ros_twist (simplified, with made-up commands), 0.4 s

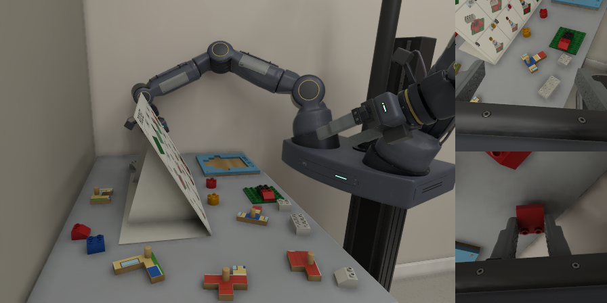R 471 -535 35, -33 -9 -94, 26 -96 0, 31. L 409 202 238, 21 -82 -53, -97 -9 -24, 110. Base. Camera 916 560 367, -55 -79 -28, -83 56 4

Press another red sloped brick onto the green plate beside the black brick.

right_twist: {linear: {x: -0.023, y: 0.072, z: 0.177}, angular: {x: -0.01, y: -0.01, z: -0.35}}
right_gripper: {position: 0.000}
left_twist: {linear: {x: 0.000, y: 0.000, z: 0.000}, angular: {x: 0.00, y: 0.00, z: 0.00}}
left_gripper: {position: 0.110}
cmd_vel: {linear: {x: 0.000, y: 0.000}, angular: {z: 0.000}}
